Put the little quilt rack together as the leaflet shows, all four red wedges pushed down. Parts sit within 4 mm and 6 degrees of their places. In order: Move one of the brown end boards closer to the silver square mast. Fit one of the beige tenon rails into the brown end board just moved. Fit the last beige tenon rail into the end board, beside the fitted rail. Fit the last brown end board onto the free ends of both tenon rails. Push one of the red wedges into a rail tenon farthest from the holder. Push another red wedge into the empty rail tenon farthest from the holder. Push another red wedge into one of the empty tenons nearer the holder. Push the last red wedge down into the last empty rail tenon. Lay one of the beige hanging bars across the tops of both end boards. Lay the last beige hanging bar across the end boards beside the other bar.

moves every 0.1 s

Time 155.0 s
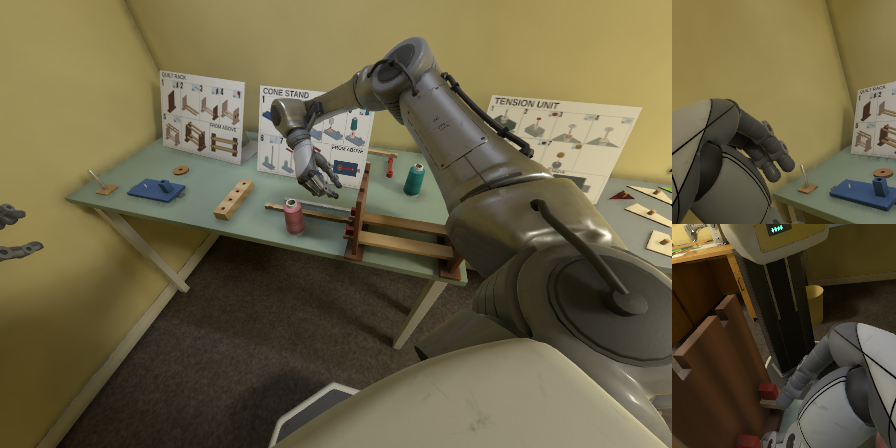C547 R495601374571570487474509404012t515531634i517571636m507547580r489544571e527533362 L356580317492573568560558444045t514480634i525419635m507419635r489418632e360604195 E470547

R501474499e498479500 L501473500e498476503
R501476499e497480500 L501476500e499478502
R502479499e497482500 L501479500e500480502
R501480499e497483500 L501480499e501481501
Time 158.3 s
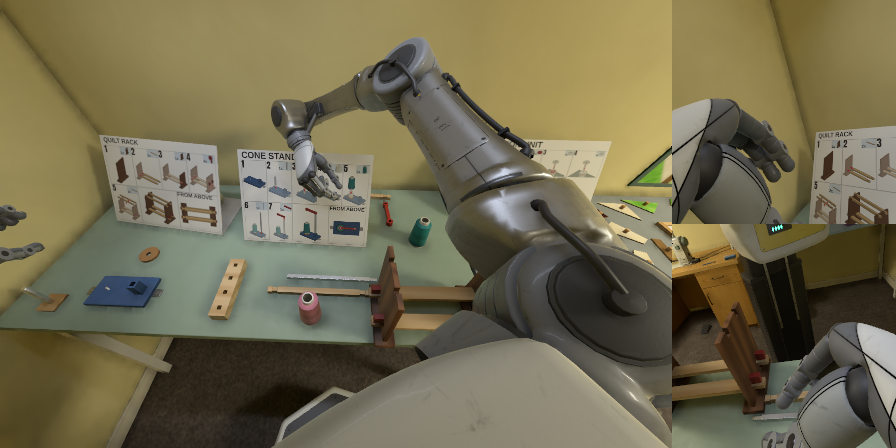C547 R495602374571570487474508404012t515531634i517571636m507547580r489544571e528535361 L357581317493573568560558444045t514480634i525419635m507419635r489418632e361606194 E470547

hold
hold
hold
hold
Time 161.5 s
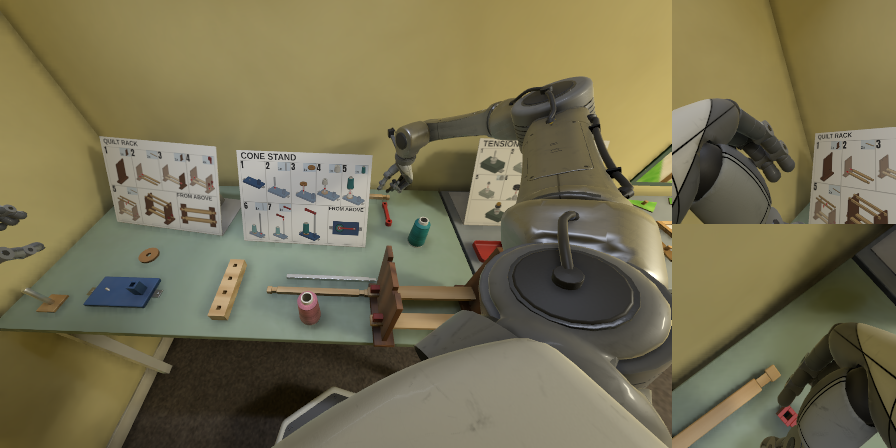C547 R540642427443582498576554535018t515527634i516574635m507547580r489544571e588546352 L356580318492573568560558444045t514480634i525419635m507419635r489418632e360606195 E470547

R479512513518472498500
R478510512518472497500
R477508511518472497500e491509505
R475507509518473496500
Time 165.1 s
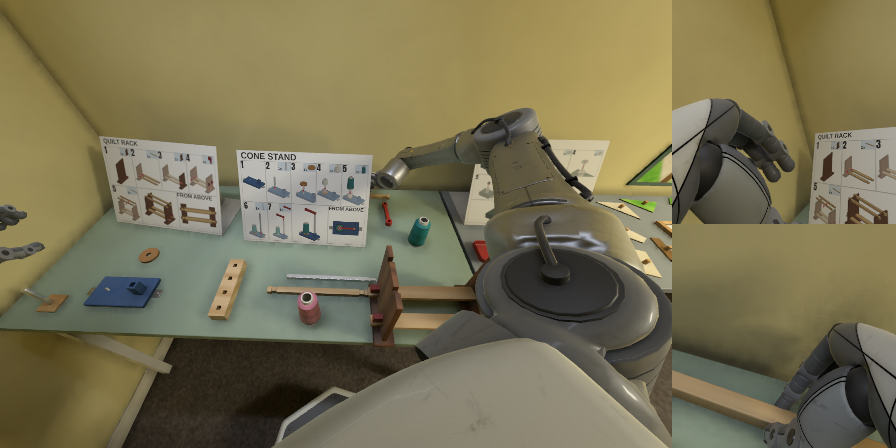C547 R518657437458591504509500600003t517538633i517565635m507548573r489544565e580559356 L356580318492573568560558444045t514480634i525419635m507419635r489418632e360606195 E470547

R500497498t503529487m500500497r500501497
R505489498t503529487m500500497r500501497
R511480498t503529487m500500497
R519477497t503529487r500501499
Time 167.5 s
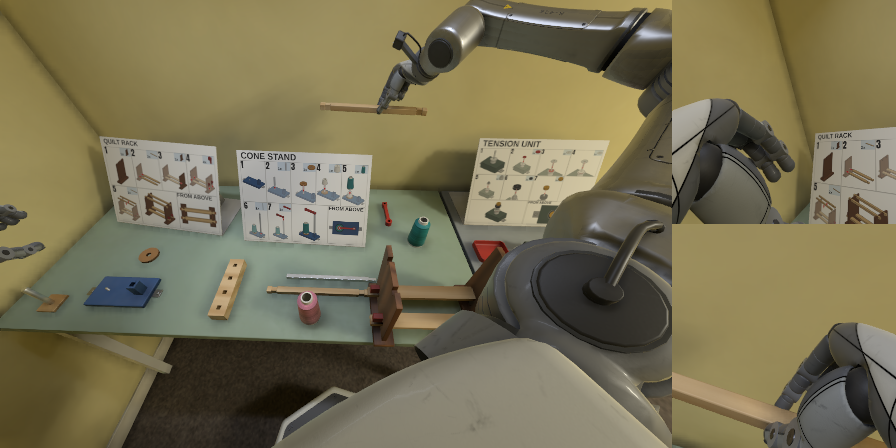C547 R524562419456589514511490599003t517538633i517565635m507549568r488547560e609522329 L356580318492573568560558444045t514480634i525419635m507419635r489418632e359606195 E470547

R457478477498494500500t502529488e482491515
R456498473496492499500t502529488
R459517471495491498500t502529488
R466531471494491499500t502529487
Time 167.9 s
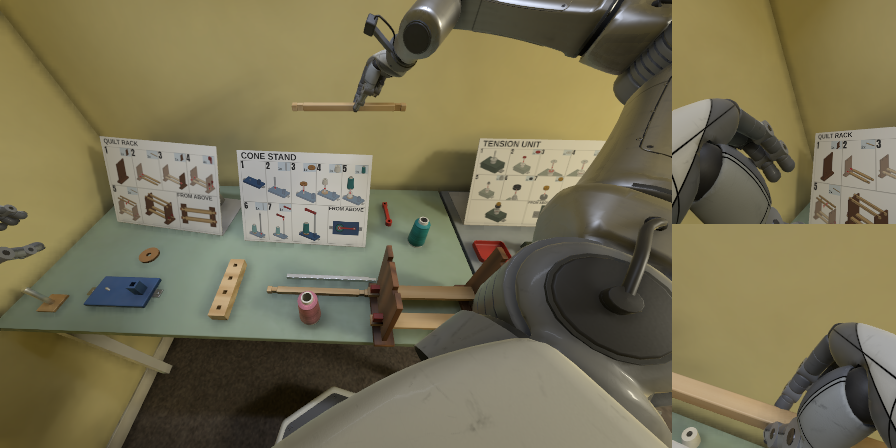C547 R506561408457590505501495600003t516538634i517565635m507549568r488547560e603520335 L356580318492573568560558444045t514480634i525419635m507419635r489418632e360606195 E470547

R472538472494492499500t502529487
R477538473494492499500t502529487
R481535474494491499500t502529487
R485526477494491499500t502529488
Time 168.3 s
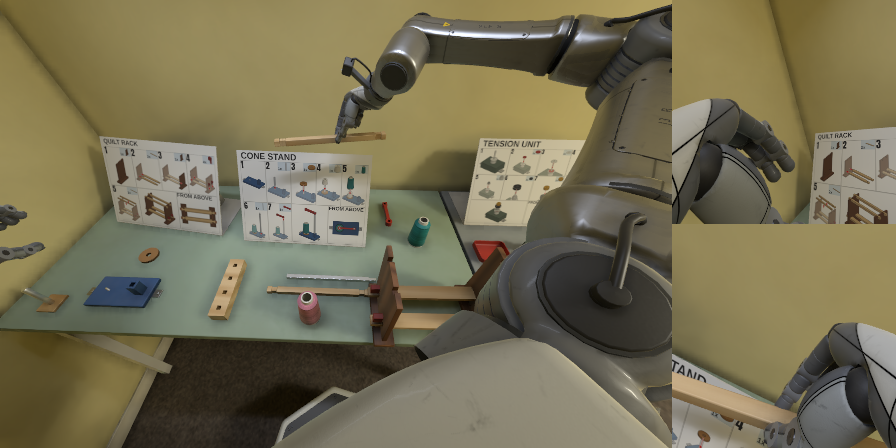C547 R495577396459591492489503599003t517538633i517565635m507549568r488547560e599523339 L356580318492573568560558444045t514480634i525419635m507419635r489418632e360606195 E470547

R489516482494492499500t502529488
R493507489496495499500t502529488
Rt502529487
Rt502529487
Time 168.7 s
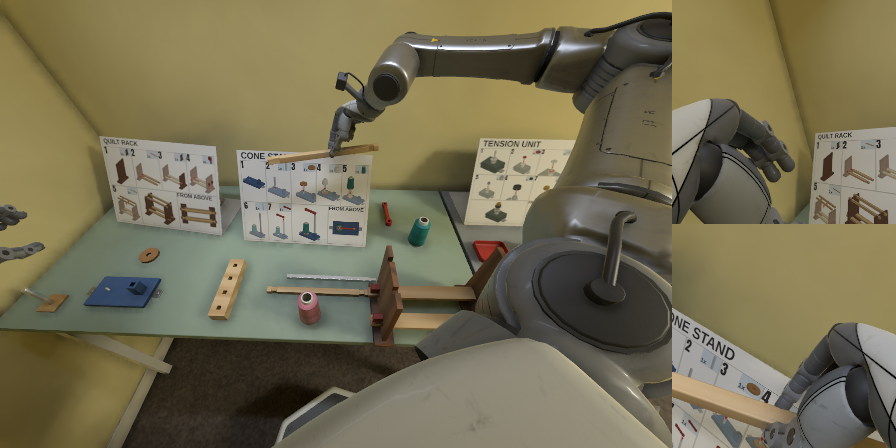C547 R492581391461591484482509598003t516538634i517565635m507549568r488547560e598524341 L356580318492573568560558444045t514480634i525419635m507419635r489418632e360606195 E470547

Rt502529487
Rt502529488
Rt502529488
Rt502529488
R501499499t502529488
Rt502529487
R501499499t502529487
Rt502529487
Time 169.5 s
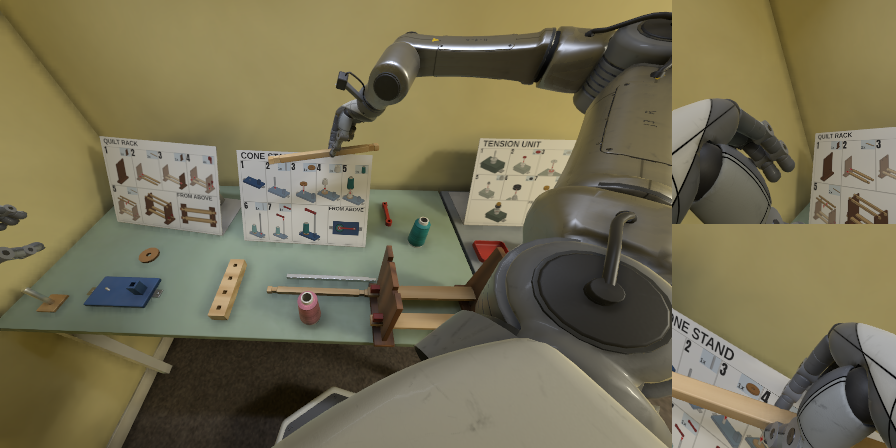C547 R492581391461591484482509598003t517538634i517565635m507549568r488547560e598524341 L356580318492573568560558444045t514480634i525419635m507419635r489418632e360606195 E470547

Rt502529488
Rt502529488 B498500499
R500499499t502529488 B490499496
Rt502529488 B479498492
Rt502529487 B466498488
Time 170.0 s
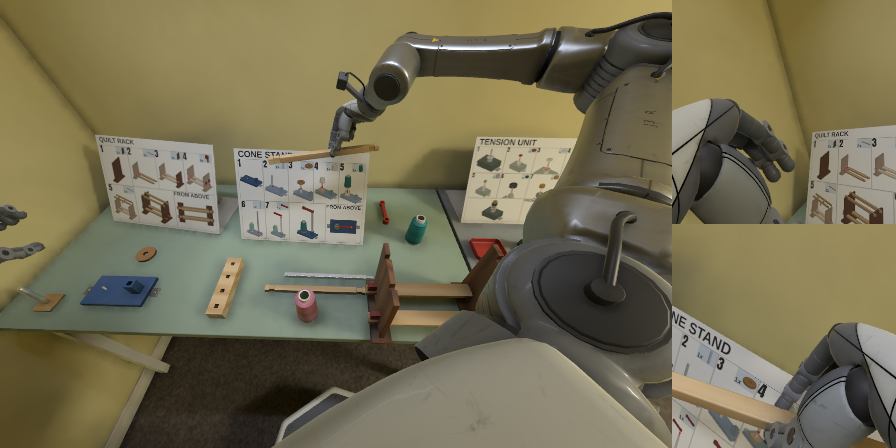C547 R493582391461591484482510598003t516538634i517565635m507549568r488547560e599524339 L357581317493573568560558444045t514480634i525419635m507419635r489418632e361606194 E470547

Rt502529487 B456498483
Rt502529487 B447497479
Rt502529488 B440496477
Rt502528488 B435496476
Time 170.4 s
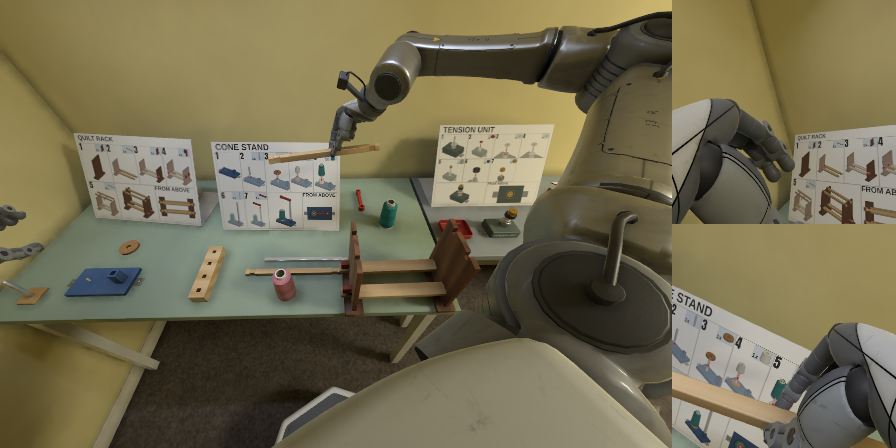C547 R493581391461591484482509598003t517538634i517565635m507549568r488547560e598524341 L357580317492573568560558444045t514480634i525419635m507419635r489418632e360606195 E470547

Rt502528488 B433497475
Rt502529488 B433497474
Rt502529488 B435497475
Rt501529488 B439497476
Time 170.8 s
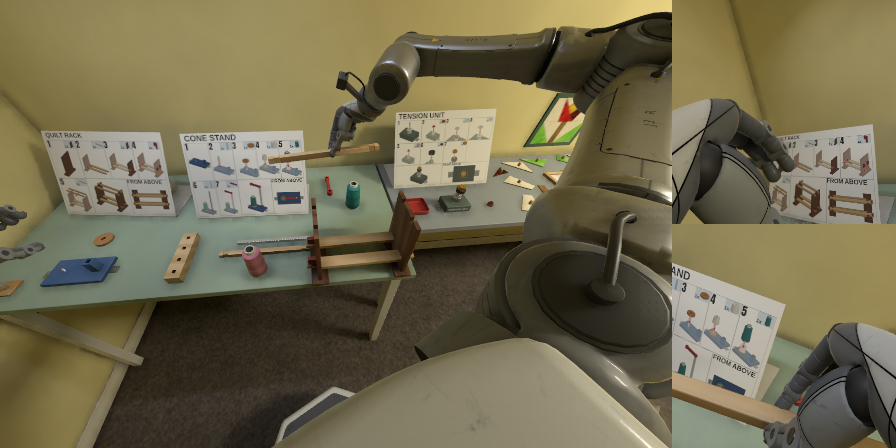C547 R492581391461591484482509598003t516538634i517565635m507549568r488547560e598524341 L356580318492573568560558444045t514480634i525419635m507419635r489418632e359606196 E470547

Rt501529487 B446497479
Rt501529487 B455497482
Rt501529487 B465498487
Rt501529488 B476499491
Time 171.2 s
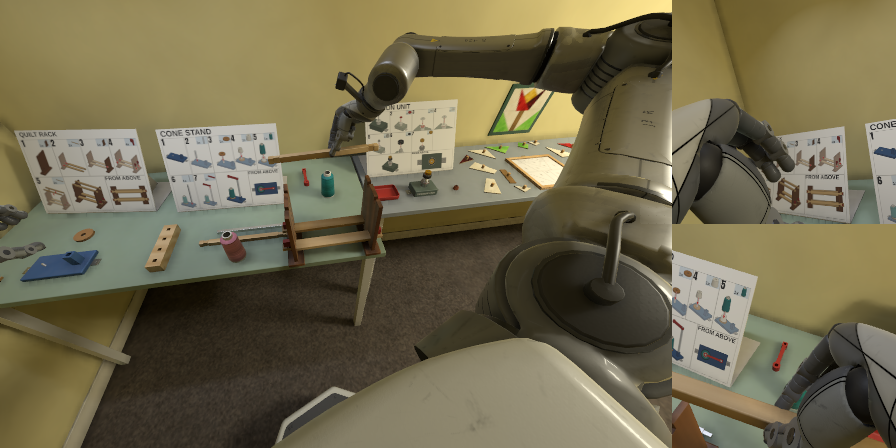C547 R492581392461591484482509598003t517538634i517565635m507549568r488547560e597525342 L356580318492573568559558445045t514480634i525419635m507419635r489418632e359606196 E470547

Rt501528488 B488499495
Rt501528488
Rt501529488
Rt501529488
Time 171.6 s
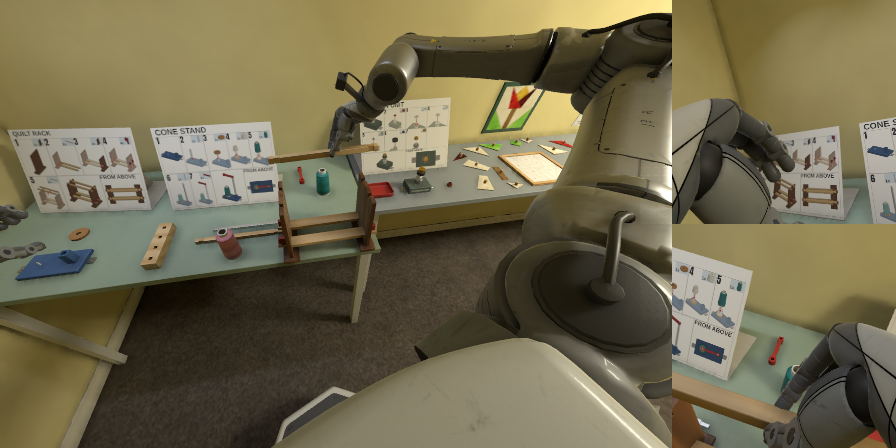C547 R492582392461591484482509598003t516538634i517565635m507549568r488547560e597525342 L356580318492573568560558444045t514480634i525419635m507419635r489418632e359606196 E470547

Rt501529488
Rt501529488
Rt501529487
Rt501529487
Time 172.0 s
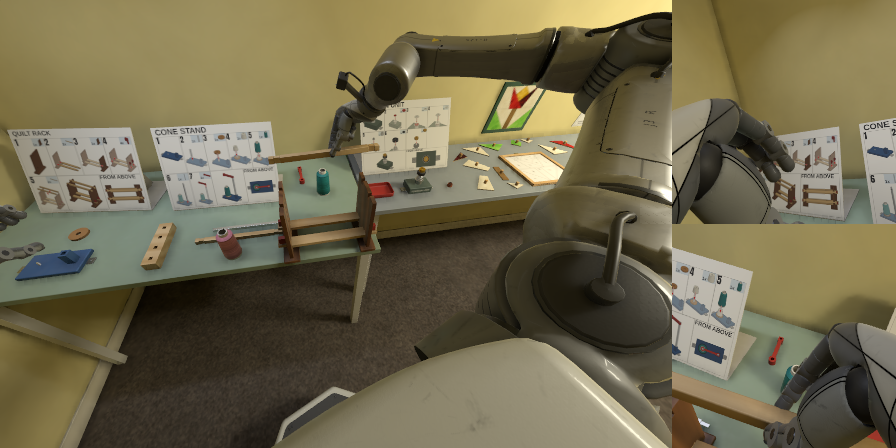C547 R492581391461591484482509598003t516538634i517565635m507549568r488547560e598524341 L356580318492573568560558444045t514480634i525419635m507419635r489418632e360606195 E470547

Rt501529487
Rt501529488
Rt501528488
R500502499499500500500t501528488
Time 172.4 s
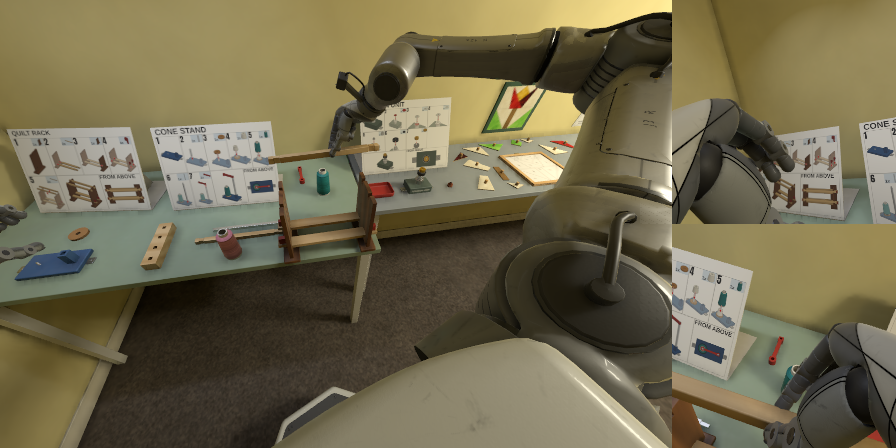C547 R492581391461591484482509598003t516538634i517565635m507549568r488547560e598524341 L356580318492573568560558444045t514480634i525419635m507419635r489418632e360606195 E470547

R499511500497500500500t501529488
R498522501495500499500t501529488
R497530501491500500500t501529488
R496532500489500501500t501529488
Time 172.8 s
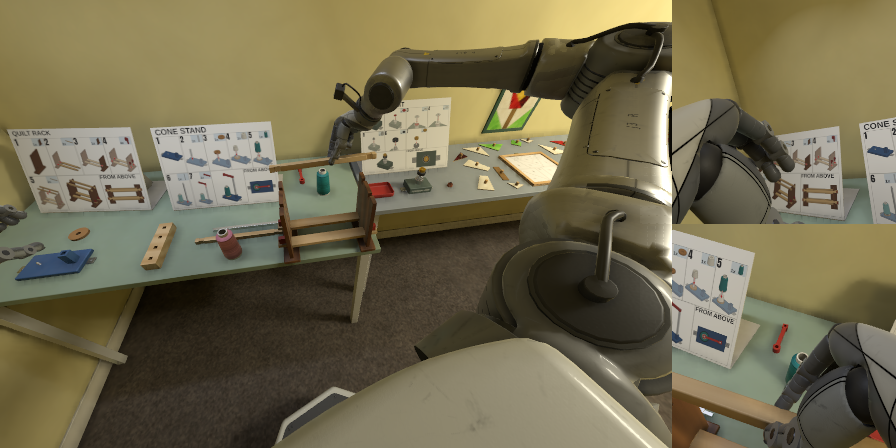C547 R492588392462590479482515597003t516538634i517565635m507549568r488547560e595528344 L356580318492573568560558444045t514480634i525419635m507419635r489418632e360606195 E470547

R498528499492500501500t501529487
R499522499496500501500t501529487
R500517498t501529488
R500512498500500500500t501529488
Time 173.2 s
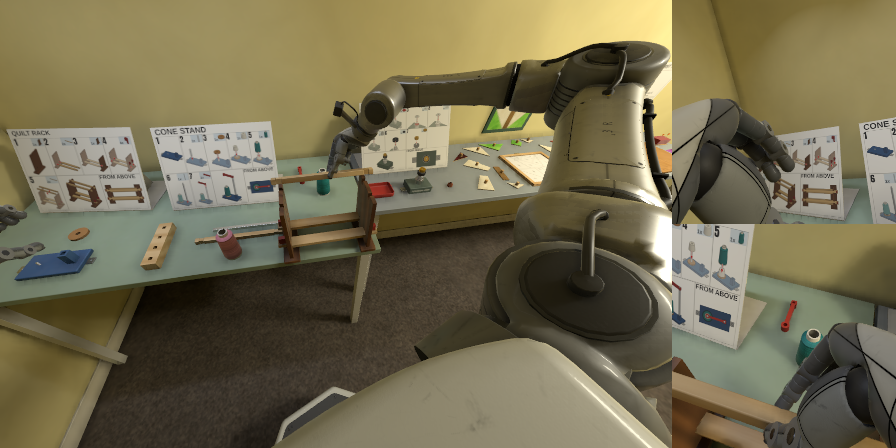C547 R491600391460587469481525595003t516538634i517565635m507549568r488547560e593532347 L356580318492573568560558444045t514480634i525419635m507419635r489418632e360606195 E470547

Rt501528488
R500501499t501529487
Rt501529488
Rt501529488
R501499499t501529488
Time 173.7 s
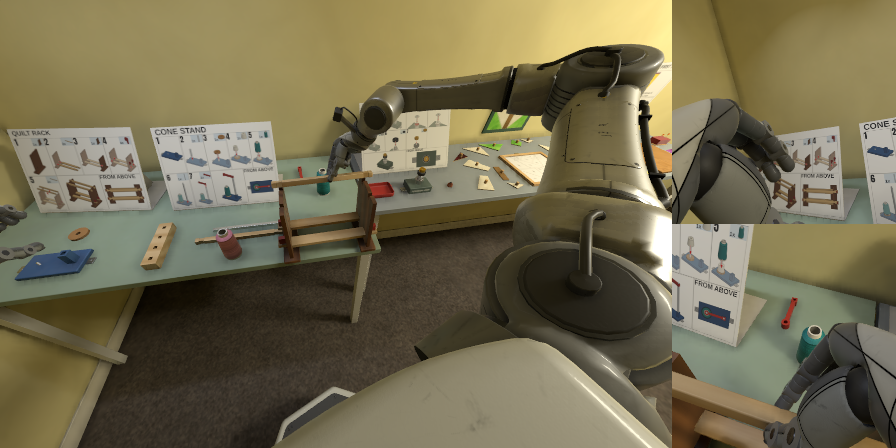C547 R491602391461587470481525595003t516538634i517565635m507549568r488547560e593533347 L356580318492573568560558444045t514480634i525419635m507419635r489418632e360606195 E470547

R501502500t501529487
R500505500501501500500t501529487
R500506500t501529487
R500504499t501528488
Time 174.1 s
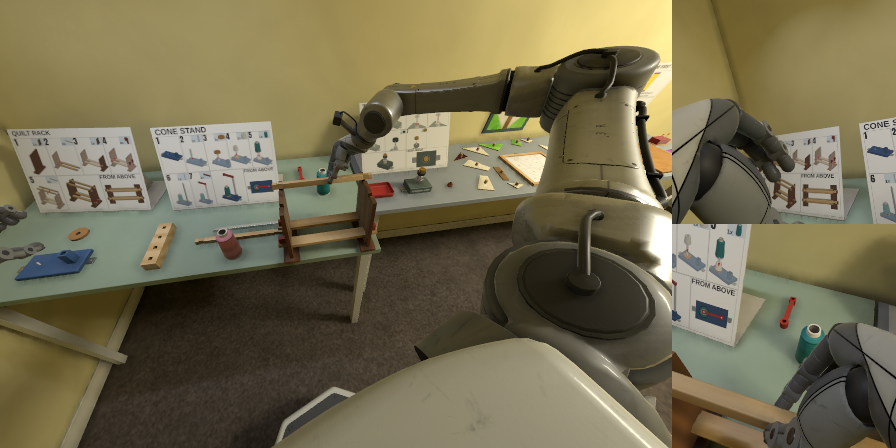C547 R490604392461587471482524595003t517538634i517565635m507549568r488547560e593533347 L356580318492573568560558444045t514480634i525419635m507419635r489418632e360606195 E470547

R500502500t501528488
R500500501t501528488
R500500502t501528488
R500500501502500500500t501529488
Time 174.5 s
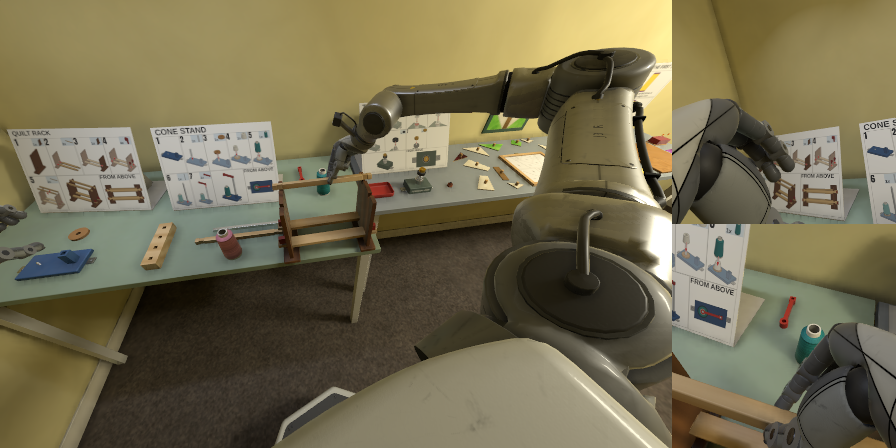C547 R490605392460587471482524595003t516538634i517565635m507549568r488547560e593534348 L356580318492573568560558444045t514480634i525419635m507419635r489418632e360606195 E470547

R501501499506500501500t501529488
R501502496511500502500t501529487
R501503494515500503500t501529487
R501502493515500503500t501529487e504495496
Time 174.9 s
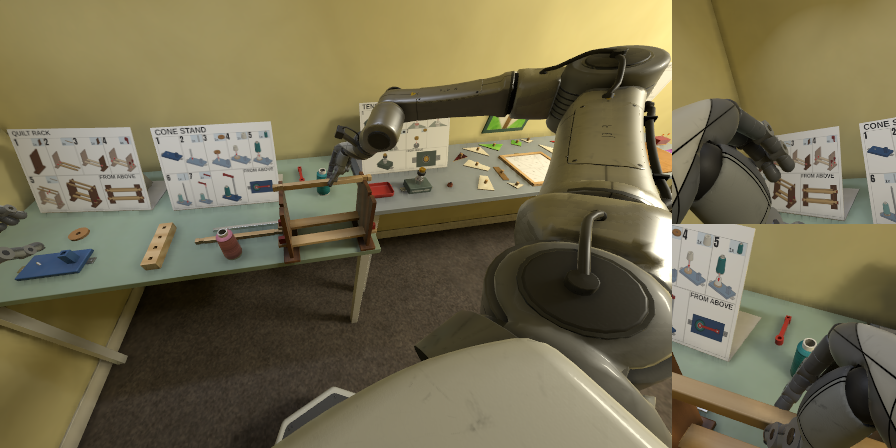C547 R491606392458589486482507598003t516538634i517565635m507549568r488547560e595533346 L356580318492573568560558444045t514480634i525419635m507419635r489418632e360606195 E470547

R501500495509500502500t501529487
Rt501529488
Rt501529488
Rt501529488
R500499499t501529487
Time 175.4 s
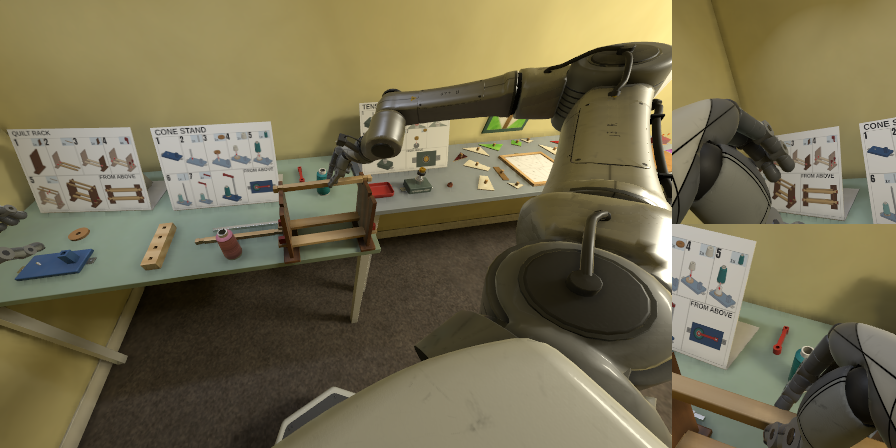C547 R491606391457590490482502598003t516537634i517565635m507549568r488547560e596532345 L356580318492573568560558444045t514480634i525419635m507419635r489418632e360606195 E470547

R500502499t501529487
R500504499t500520493i504480492
R500505499t500505499i501495499
R500504499t500499500i499500500
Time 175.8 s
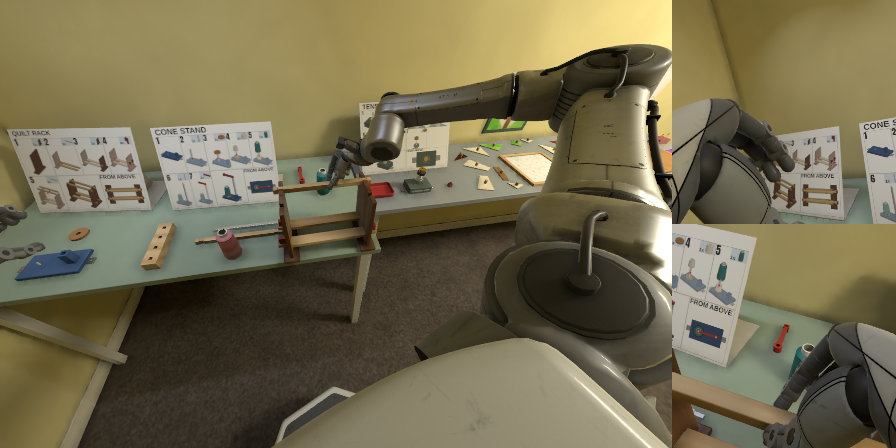C547 R491608391457590490482502598004t516537634i518565635m507549568r488547560e595533346 L356580318492573568560558444045t514480634i525419635m507419635r489418632e360606195 E470547

R500502499i499501500
Rt500500499
Rt500500499i500501500
Rt500497500i500503500
Rt499493500i500507499m500499505r500498504
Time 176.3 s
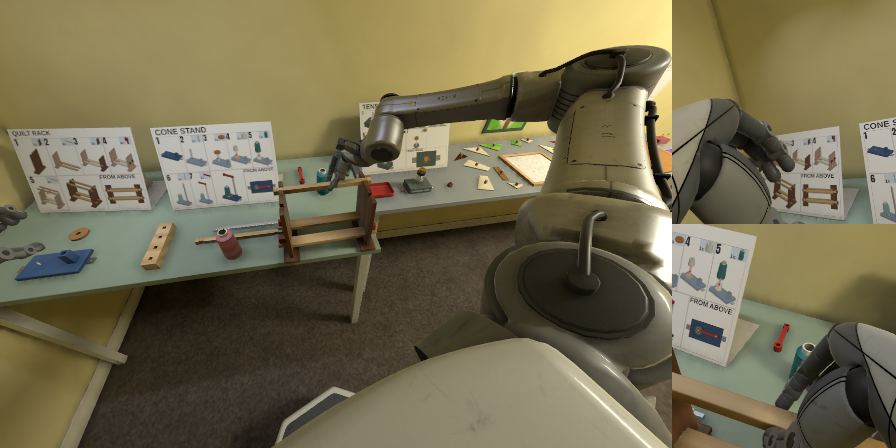C547 R490609392457590490482502598009t516533634i517569635m507549568r488547560e595533346 L356580318492573568560558444045t514480634i525419635m507419635r489418632e360606195 E470547

Ri500506500m500499504r501497507
Rt499496500i499503500m499498508r501498508
Ri500499501m499499508r500499506
R500496499r500499504
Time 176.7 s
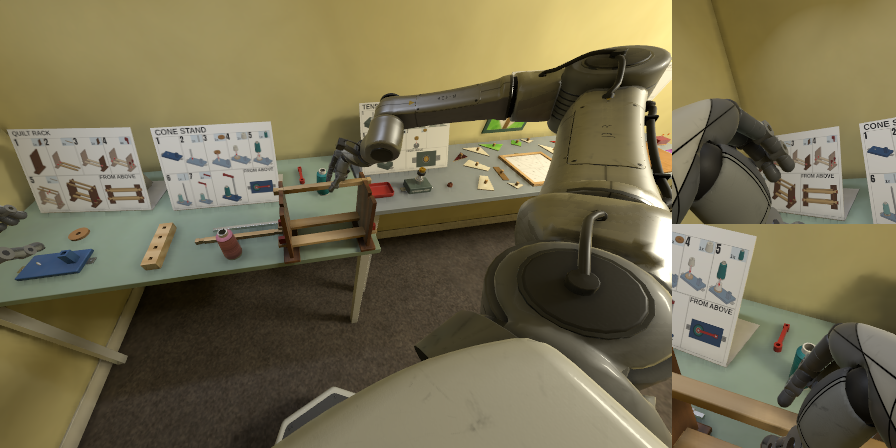C547 R490609391457590490482502598016t515528634i516573636m507546577r489544569e595533346 L356580318492573568560558444045t514480634i525419635m507419635r489418632e360606195 E470547

R500485499i500499500m500500502r500499503
R496475499t500499501i500501500m500501502r500500502
R483475498501502498500
R468482499502503496500
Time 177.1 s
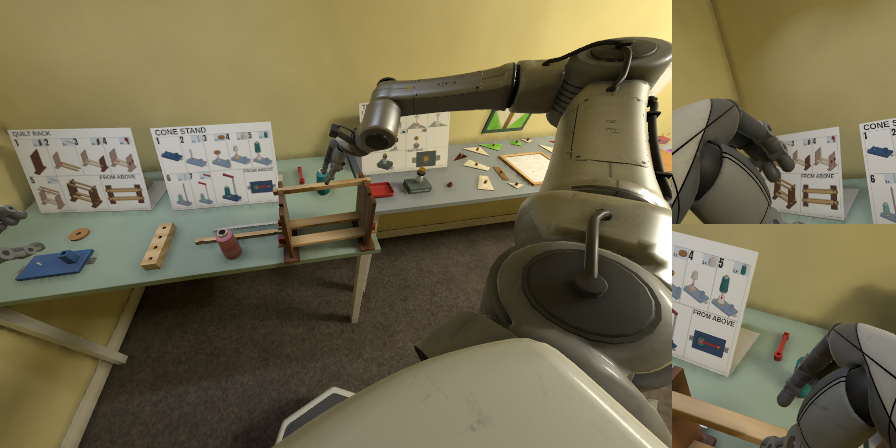C547 R487601392457590491483502598017t515527634i517574636m507547579r489543571e593531346 L356580318492573568559558444045t514480634i525419635m507419635r489418632e359606195 E470547

R454489502502504495500m500500501
R446493506502504495500e445498528
R444496507502503495500
R445499506502502496500
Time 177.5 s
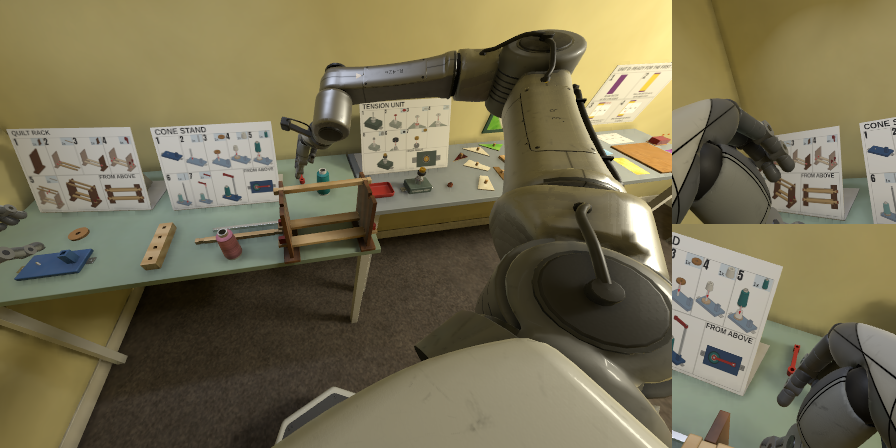C547 R464598394464593495488501599018t515527635i517574636m507547580r489544571e573530357 L356580318492573568560558444045t514480634i525419635m507419635r489418632e360606195 E470547

R446506505502502497500
R448513503502501497500
R451522499502500497500
R455529495
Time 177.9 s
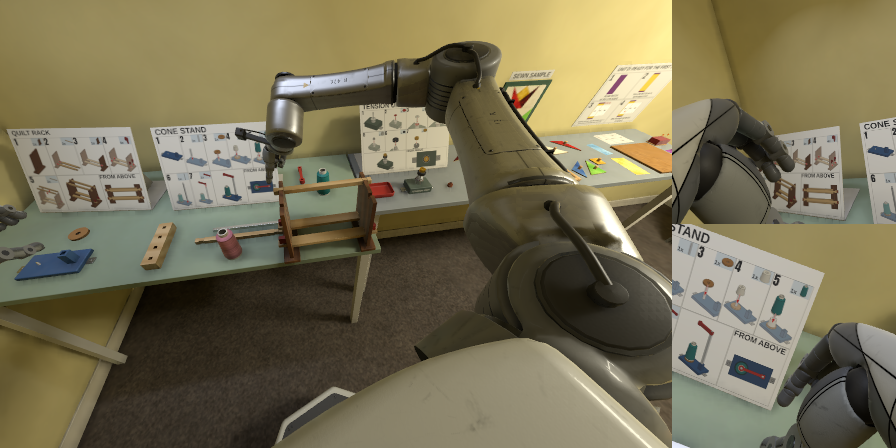C547 R445604395468595497489500599018t515527635i517574636m507547580r489544571e549535363 L356580318492573568560558444045t514480634i525419635m507419635r489418632e360606195 E470547

R460535491501499499500
R465540488500498499500
R469542486
R472545485501498500500
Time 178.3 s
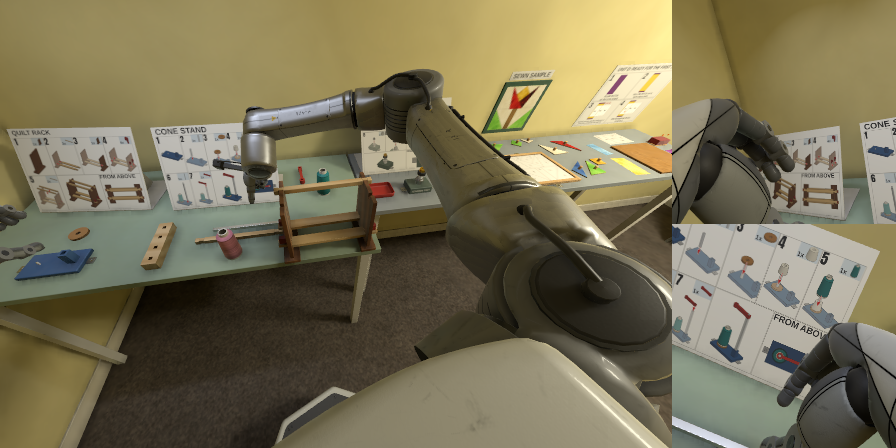C547 R428622390470595496487500599018t515527635i517574636m507547580r489544571e531544364 L356580317492573568560558444045t514480634i525419635m507419635r489418632e360606195 E470547

R475546483501498500500
R478546483500498500500
R481545484500498500500
R486541486500498500500
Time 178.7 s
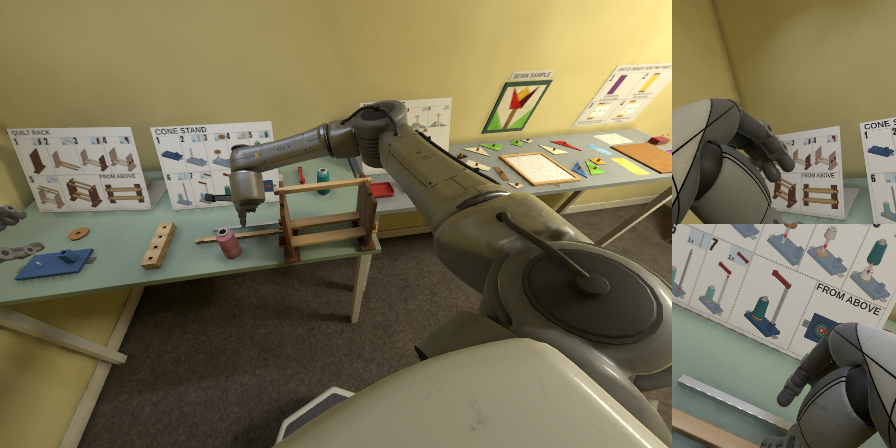C547 R419639385472596495484500599018t515527635i517574636m507547580r489544571e519557361 L357580317492573568560558444045t514480634i525419635m507419635r489418632e360606195 E470547

R491533490
R496523494
R500512496
hold
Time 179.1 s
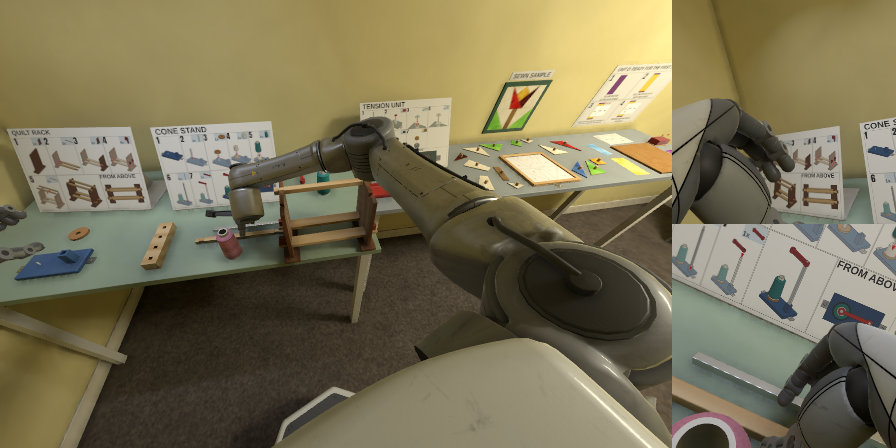C547 R416650381471596495483500599018t515527635i517574636m507547580r489544571e514564360 L357580317492573568560558444045t514480634i525419635m507419635r489418632e360606195 E470547

hold
R501499500
R501501500
R501508500
R501514499t501504500i500496500
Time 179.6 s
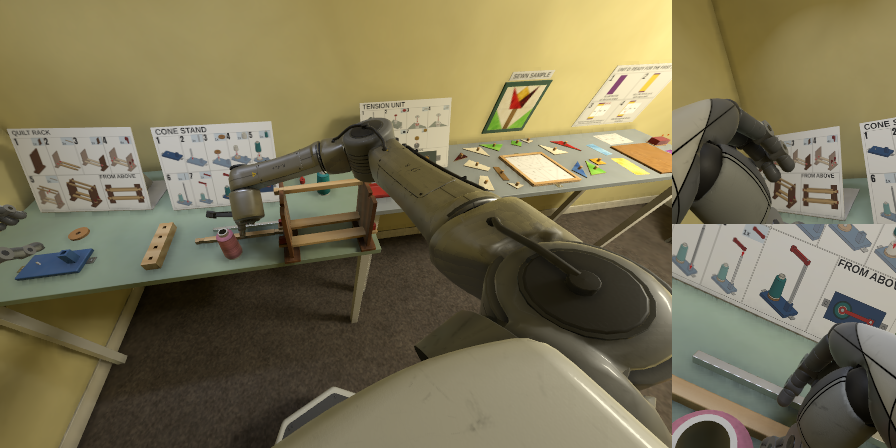C547 R416651382471596495483500599018t515527635i517574636m507547580r489544571e514565359 L357580318493573568560558444045t514480634i525419635m507419635r489418632e360606195 E470547

R501516499t501507500i500494500
R501513500i500494500
R501506500t501506500i500493500
R501501499t501506500i500493500
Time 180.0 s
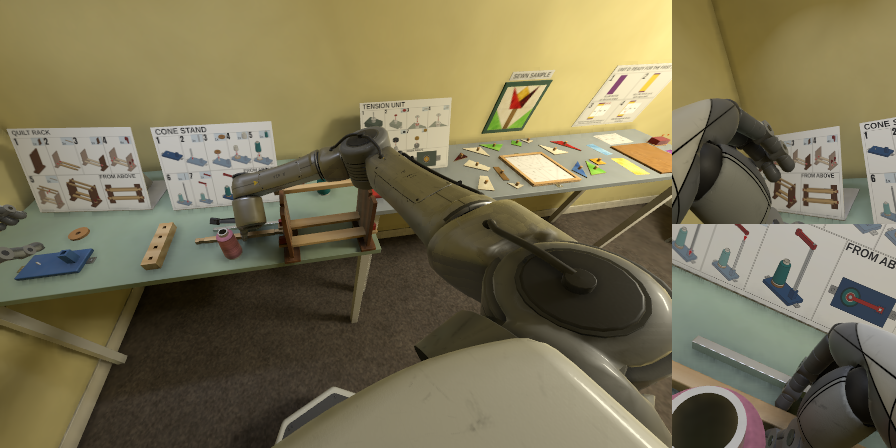C547 R416657382471596495483500599007t516534635i517568636m507547580r489544571e513568358 L357580317493573568560558444045t514480634i525419635m507419635r489418632e360606195 E470547

Rt501506500i501493500
Rt501509497i502490497m500500499r500500499
Rt502520493i503480492m500500497r500500497
Rt503524490i504476489m500500496
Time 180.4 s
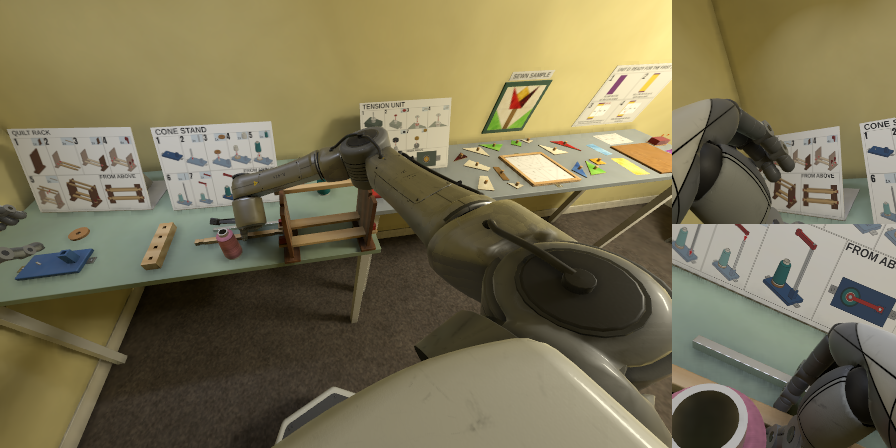C547 R416657382471596495483500599004t516536635i517564636m507547579r489544570e513568358 L357580318492573568560558444045t514480634i525419635m507419635r489418632e360606195 E470547

Rt502522491i503479491r500500497
Rt502523491i504478491m500500497r500500497
Rt503526490i505475489m500500497r500500497
Rt503530488i505471487m500500497r500500497
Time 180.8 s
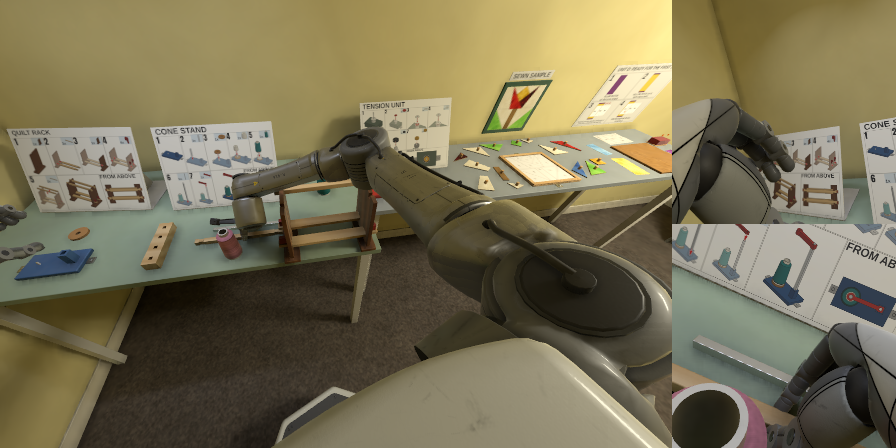C547 R416657382471596495483500599003t516536634i517564636m507547576r489544567e513568358 L357580317493573568560558444045t514480634i525419635m507419635r489418632e360606195 E470547

Rt503530487m500500497r500501497
Rt503530488m500500497r500501497
R502498500t503529488i504472487m500500497r500501497
Rt503528489m500500497
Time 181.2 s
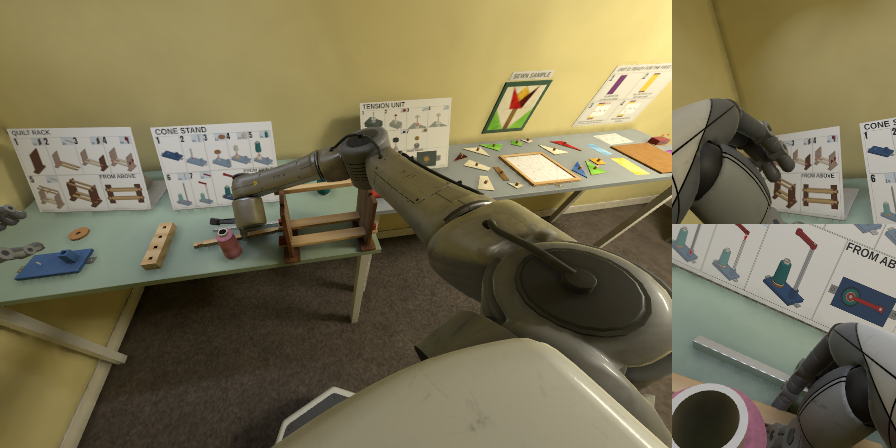C547 R416657382471596495483500599003t516537634i519564636m507548572r489545563e513568358 L357580317493573568560558444045t514480634i525419635m507419635r489418632e360606195 E470547

Rt503527489m500500497r500501498
Rt503527489i505473488m500501497
Rt503527489i505474488r500502499
Rt503527489
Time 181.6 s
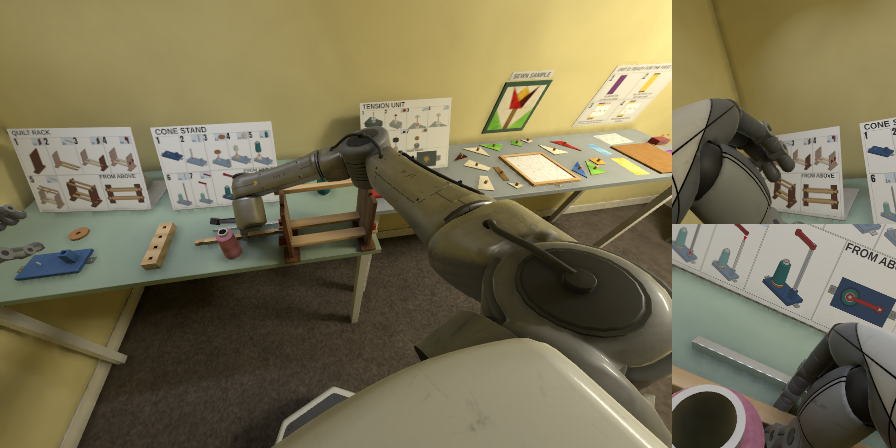C547 R416656382471596495483500599004t516536634i517564636m507548568r489546560e513568358 L357580317493573568560558444045t514480634i525419635m507419635r489418632e360606195 E470547

R500492503t503527489
R498482508t503527489
R497473516498500500500t503527489i505473488
R497468524496499500500t503528489
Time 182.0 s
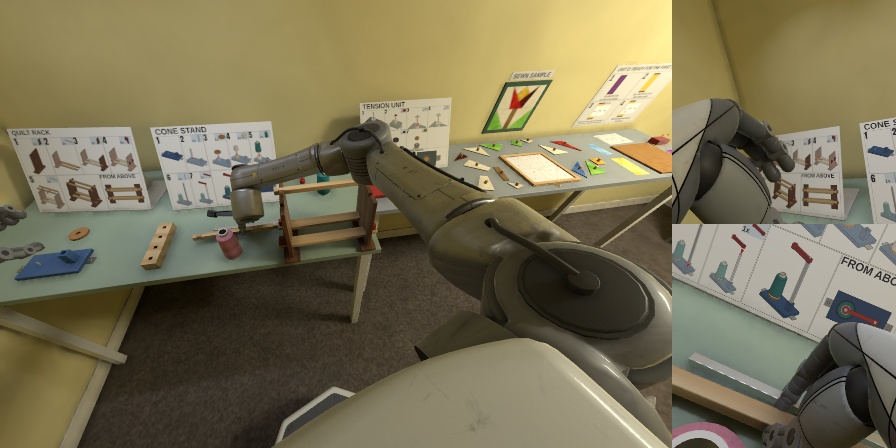C547 R415652384471596495483500599004t516536634i517564636m507549568r489547560e513565359 L357580317493573568560558444045t514480634i525419635m507419635r489418632e360606195 E470547

R503461527494499499500t503528489
R511454524493498499500t503527489
R519450519493498500500t503527489
R524449516493498500500t503527489
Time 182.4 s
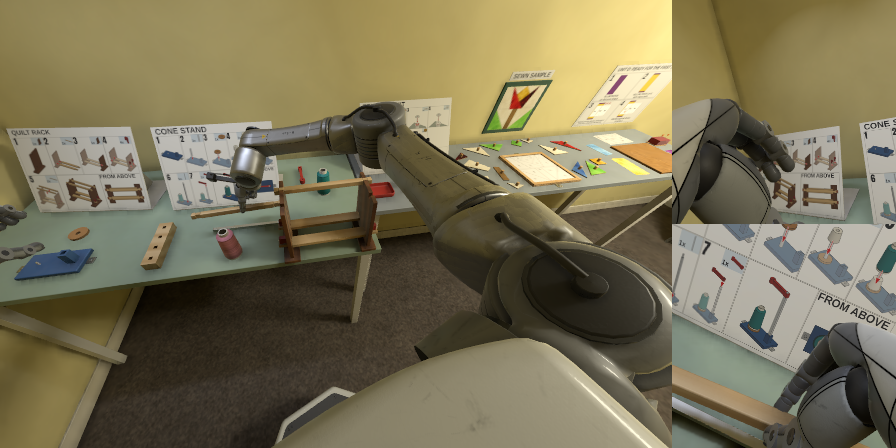C547 R418632395473595485481510598004t516536634i517564636m507549567r489547560e520556362 L357580317493573568560558444045t514480634i525419635m507419635r489418632e360606195 E470547

R529451512493499499500t503527489
R532453510493499499500t503527489
R536457507493499499500t503527489
R540460505494498499500t503527489
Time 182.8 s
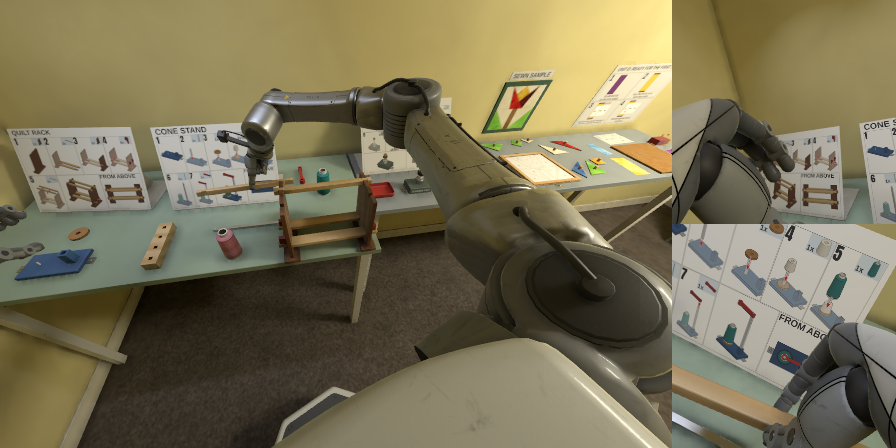C547 R431613399474594476480520596004t516536634i517564636m507549567r489547560e533547364 L356580317493573568560558444045t514480634i525419635m507419635r489418632e360606195 E470547

R545463502495499499500t503527489
R548468497495499499500t503527489
R550474492495499499500t503527489
R552478488496500499500t503527489
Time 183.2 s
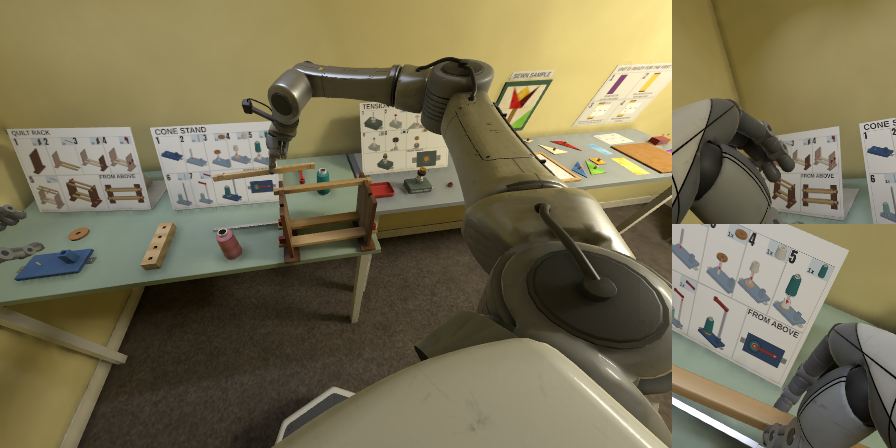C547 R450599398475592469478526594004t516536634i517564636m507549567r489547560e551540363 L356580317493573568560558444045t514480634i525419635m507419635r489418632e360606195 E470547

R553483483497500499500t503527489
R553487479498500499500t503527489
R552492475t503527489
R551495472499501499500t503527489e546489481
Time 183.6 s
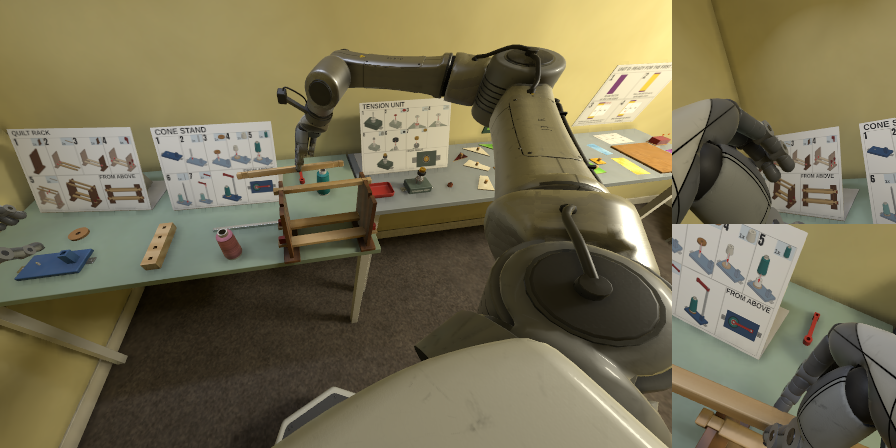C547 R468594392476591468479528594004t516536634i517564636m507549567r489547560e573535357 L356580317493573568560558444045t514480634i525419635m507419635r489418632e360606195 E470547

R548499469500502499500t503527489e543489479
R546502467501502499500t503527489e541491477
R538507470502501499500t502527489e535494479
R529513475502501499500t502527489
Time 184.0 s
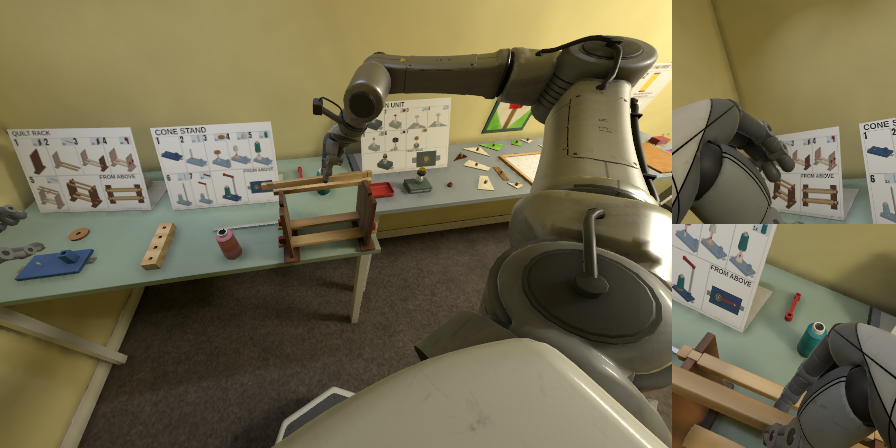C547 R488594380475592470481526595004t516536634i517564636m507549567r489547560e591530348 L356580318493573568560558444045t514480634i525419635m507419635r489418632e360606195 E470547

R518517484501501499500t502527489
R508518493t502527489
R502513498t502527489
Rt502527489
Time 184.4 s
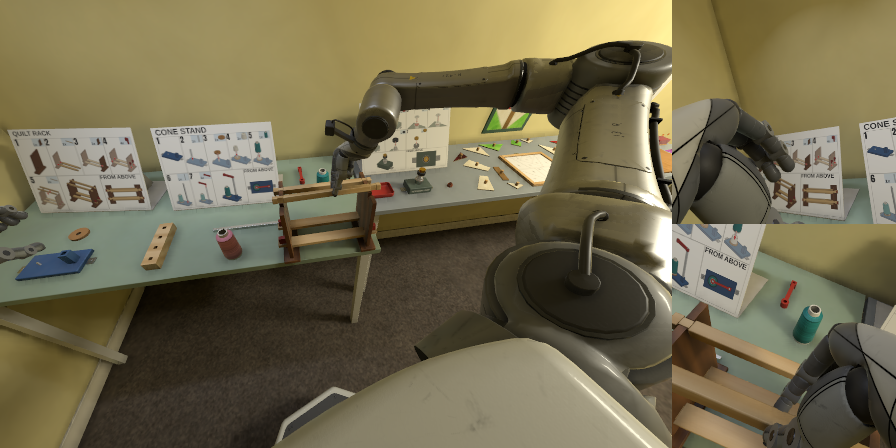C547 R494601375476593472482525595004t516536634i517564636m507549567r489547560e595532345 L356581318492573568560558444045t514480634i525419635m507419635r489418632e360606195 E470547

Rt502527489
Rt502527489
Rt502527489
Rt502527489
Rt502527489
